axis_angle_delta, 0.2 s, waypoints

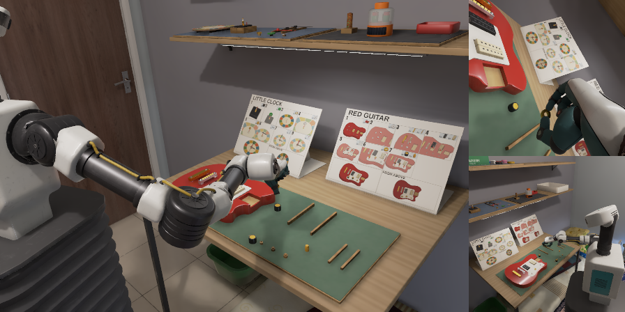R 511 -492 921, 36 -18 -92, 89 36 28, 5, tips 18 32 106, 18 60 108, 7 45 63, -10 42 56, -22 42 51. Base. Camera -451 -839 1504, 81 42 -41, 42 -90 -8

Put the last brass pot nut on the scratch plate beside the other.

position: 0.8 4.9 0.2; rotation: -0.50 -0.21 0.84 14.7; gripper: 0.0; thumb: 0.0 0.4 -0.2; index: 0.1 -0.6 -0.3; middle: 0.0 0.0 0.0; ring: 0.0 0.0 0.0; little: 0.1 0.0 0.0
base: 0.0 0.0 0.0
